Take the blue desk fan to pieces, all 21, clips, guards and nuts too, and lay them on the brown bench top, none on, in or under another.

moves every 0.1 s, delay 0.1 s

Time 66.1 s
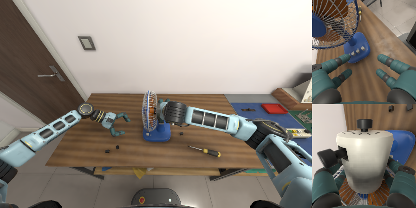C547 R509611339488575565498566424081t519453631i519550631m481550632r481453632e588581285 L457631328579561498469538413052t519533617i519466618m481466617r481535618e383583259 E500547

L523469523476488466500t499497499i500505499m500505499r500495499e524521517
L523469523475490466500t499493496i500511495m500511495r500489495
L523469523474493466500t500503499i500495499m500494500r500505499
L522471522476495468500t500504500
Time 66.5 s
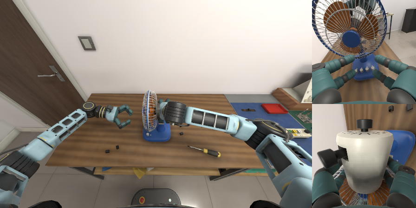C547 R509611339488575565498566424081t519453631i519550631m481550632r481453632e588581285 L465620336597526498493518402035t519527615i519475615m481476614r481525615e390590263 E500547

L516479515483497476500
hold
hold
hold
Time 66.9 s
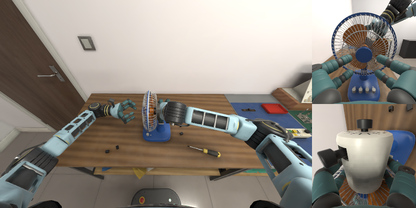C547 R508611339488575565498565424081t519453631i519550631m481550632r481453632e588581285 L470613340600501498498500400047t519532615i519469616m481468616r481532616e399596268 E500547

hold
hold
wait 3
L511499499500501500500
L524499499500502500500
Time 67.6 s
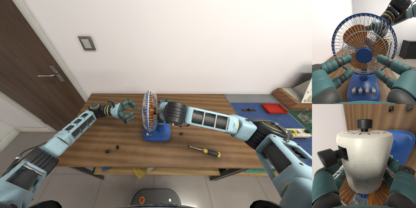C547 R508611339488575565498566424081t519453631i519550631m481550632r481453632e588581285 L471613341600500498498500400047t519532615i519469616m481468616r481532616e399596268 E500547

L532499499
L531499499
L524500498
L516500498
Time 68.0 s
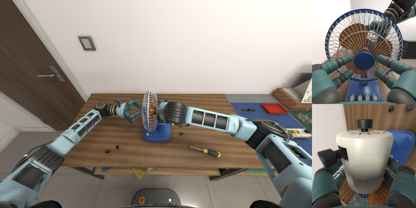C547 R508611339488575565498566424081t519453631i519550631m481550632r481453632e588581285 L478613341600500497497500400047t519532615i519469616m481468616r481532616e403598270 E500547

hold
Rt500543492i500434477 L504499498
Li500499500
hold
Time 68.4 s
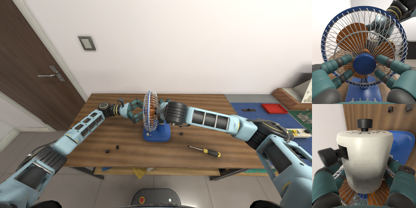C547 R509612339488575565498565424081t519453631i519551631m481550632r481453632e589581285 L483613341600500497497500400047t519532615i519469615m481468615r481532615e404598270 E500547

Rt500542491m500435479r500563477
hold
Lt500495496i500505496m500505496r500495496
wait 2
Lt500497497i500503497m500503497r500497497
Lt500497498i500503498m500503498r500497498
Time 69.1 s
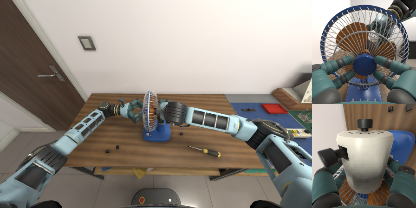C547 R509612339488575565498565424081t519453631i519551631m481550632r481453632e589581285 L483613341600500497497500400038t519527612i519473612m481472612r481528612e404598271 E500547

Lt500497498i500503498m500503498r500497498
Rt499541491i500435478m500436479r500562478 Lt500500501i500504499m500504499r500501501
Lt500500499i500501500m500501500r500499500
Lt500497498i500504498m500505498r500495498
Lm500504498r500494497
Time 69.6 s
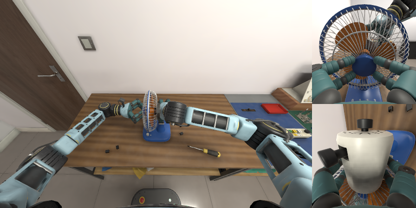C547 R509612339488575565498565424081t519453631i519551631m481550632r481453632e588581285 L484613340600500497497500400033t519525610i519476610m481475610r481526610e404598271 E500547

hold
L498499498t500498500
L496499498
L495499499
Rt500540492i500435479m500437480r500561479 L495499499r500498500
L495499499e498496503
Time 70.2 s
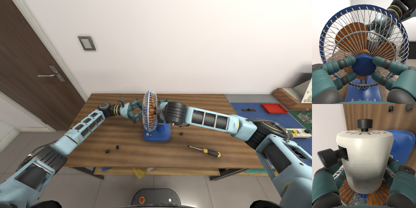C547 R508611339488575565498565424081t519453631i519551631m481550632r481453632e588581285 L483613340600500497497500400029t519523609i519477608m481477609r481523609e404598270 E500547

L495499499t500499499i500502499r500497499
L495499499t500496498i500505498m500505497r500494497
L495500499t500495498i500506498m500506497
Lr500493496
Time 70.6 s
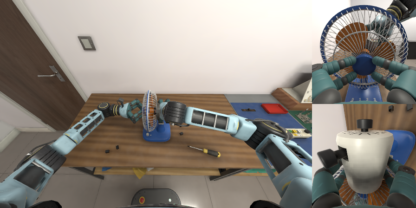C547 R508611339488575565498565424081t519453631i519551631m481550632r481453632e588581285 L482613340600500497497500400029t519523609i519478608m481477609r481523609e403597271 E500547

L495500499i500507497m500507497r500492496
L495500499t500494497i500508496m500508496r500491495
L494500499i500509496m500509495
Lt500493496i500510495m500510494r500490494
L494500499
L493500499i500511494m500511493r500489493
hold
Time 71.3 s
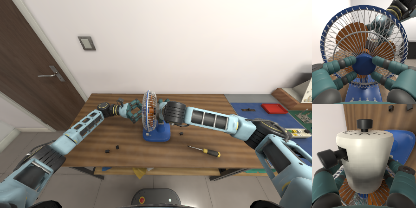C547 R508611339488575565498565424081t519453631i519551631m481550632r481453632e588581285 L482613340600500497497500400028t519522609i519478609m481477609r481523609e403597271 E500547

L496498499t500492495i500512493m500512492r500488492
L497498499
L497498499t500491494i500514492m500514491r500486491
L497499499
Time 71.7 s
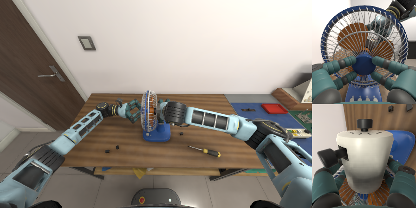C547 R509611339488575565498565424081t519453631i519551631m481550632r481453632e588581285 L480613340600500497497500400028t519522609i519478609m481477609r481523609e403597270 E500547

L496499498t500490494i500515491m500515491r500485491
L496499498i500516490m500516490r500485490
L495499498
L495499499t500489493i500517489m500517489r500483489
